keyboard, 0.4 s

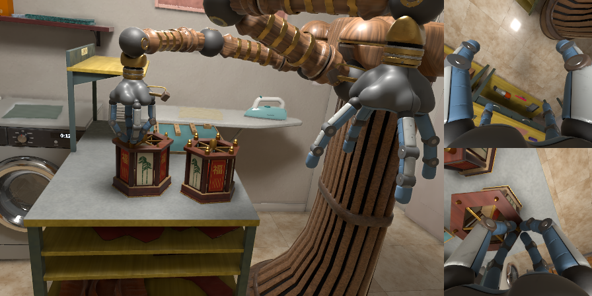R -246 340 998, 0 100 -1, -90 0 -44, 19, tips 0 -19 178, 18 0 177, 0 20 178, -20 1 177. L 297 203 569, 0 100 0, -2 0 100, 195, tips 0 110 179, 110 0 179, 0 -110 179, -110 0 179. Base. Camera 544, 3 33 94, 99 -10 0

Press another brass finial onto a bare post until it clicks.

R> d3 r35 w22 q1 z8 thumb 0 -1 0 index 1 0 0 ring 0 -1 0
